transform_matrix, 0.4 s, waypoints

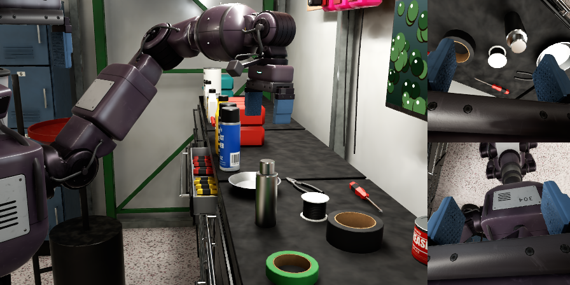R 388 28 412, 0 0 -100, 0 -100 0, 94. L 459 494 284, -2 -6 -100, -95 30 0, 94. Camera 1014 -235 451, -68 69 -24, 72 70 0
right matrix: 1.000 0.001 0.000 0.388 0.001 -1.000 0.001 0.028 0.000 -0.001 -1.000 0.412; gripper: 0.094
left matrix: -0.298 -0.954 -0.021 0.459 -0.952 0.299 -0.060 0.494 0.064 0.002 -0.998 0.284; gripper: 0.094

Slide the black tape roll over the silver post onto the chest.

left matrix: 0.105 -0.990 0.094 0.515 -0.942 -0.129 -0.310 0.550 0.319 -0.056 -0.946 0.218; gripper: 0.040
